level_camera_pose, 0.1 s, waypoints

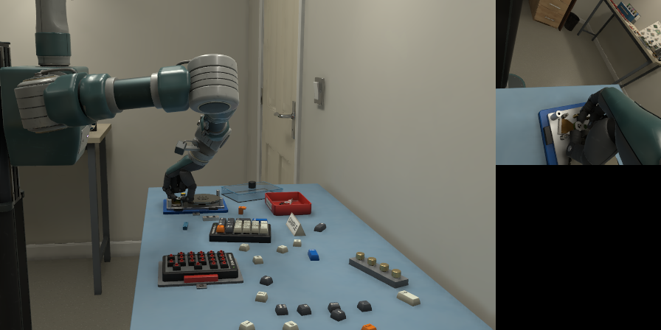R -178 381 1375, 0 100 0, -82 0 58, 5, tips 19 31 106, 18 59 107, 6 44 67, -10 42 60, -22 40 54. Base. Camera 1246, 0 20 98, 100 -1 0
R456595594500600500418500558005t500500500i500500500m500500500r500500500l500500500 B500500500

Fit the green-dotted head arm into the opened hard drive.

R456592594501600500419501558005r500500499 B500499500
